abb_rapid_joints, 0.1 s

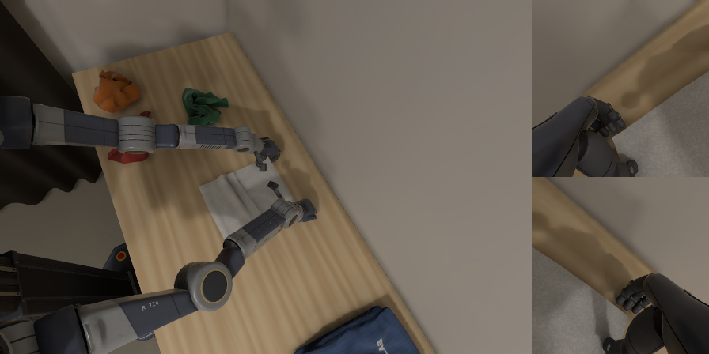R joints -3 58 -68 11 48 -30 24, 697 -116 16, -5 0 -100, 100 2 -5, 50, tips 15 14 124, 21 79 125, 4 79 125, -12 80 122, -28 82 110. L joints -4 54 -28 14 12 -34 22, 694 122 16, -5 0 -100, -100 -2 5, 49, tips 15 -14 124, 21 -78 125, 4 -79 125, -13 -80 122, -28 -82 109. Torso joints 721. Base. Camera 388 -263 950, 27 32 -91, 88 -46 10
T_ROB_R: MoveAbsJ [-2.8,58.4,-68.3,10.8,47.8,-30.0,23.8], vmax, fine, tool0;
T_ROB_R: g_MoveTo 49.9;
T_ROB_R: Set_thumb [14.7,13.9,124.3];
T_ROB_R: Set_index [21.1,78.9,125.2];
T_ROB_R: Set_middle [3.8,78.6,125.2];
T_ROB_R: Set_ring [-12.4,80.2,121.7];
T_ROB_R: Set_little [-27.8,81.6,109.6];
T_ROB_L: MoveAbsJ [-4.5,54.0,-28.3,14.2,11.7,-33.8,21.6], vmax, fine, tool0;
T_ROB_L: g_MoveTo 49.4;
T_ROB_L: Set_thumb [15.0,-14.2,124.3];
T_ROB_L: Set_index [20.8,-78.5,125.3];
T_ROB_L: Set_middle [4.1,-78.8,125.2];
T_ROB_L: Set_ring [-12.5,-79.6,122.0];
T_ROB_L: Set_little [-27.9,-82.0,109.5];
Set_torso [721.3];
Set_base [0.0,0.0,0.0];

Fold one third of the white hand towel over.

T_ROB_R: MoveAbsJ [-3.5,58.5,-67.9,9.6,48.5,-29.7,22.8], vmax, fine, tool0;
T_ROB_R: g_MoveTo 49.2;
T_ROB_R: Set_thumb [14.8,16.5,124.3];
T_ROB_R: Set_index [21.2,77.2,125.2];
T_ROB_R: Set_middle [3.4,77.7,125.2];
T_ROB_R: Set_ring [-12.4,78.1,121.7];
T_ROB_R: Set_little [-27.8,80.6,109.6];
T_ROB_L: MoveAbsJ [-4.9,54.6,-28.1,12.5,12.1,-33.1,21.2], vmax, fine, tool0;
T_ROB_L: g_MoveTo 48.7;
T_ROB_L: Set_thumb [15.1,-16.3,124.3];
T_ROB_L: Set_index [20.8,-76.8,125.4];
T_ROB_L: Set_middle [4.1,-77.1,125.3];
T_ROB_L: Set_ring [-12.6,-77.0,122.0];
T_ROB_L: Set_little [-27.9,-80.5,109.5];
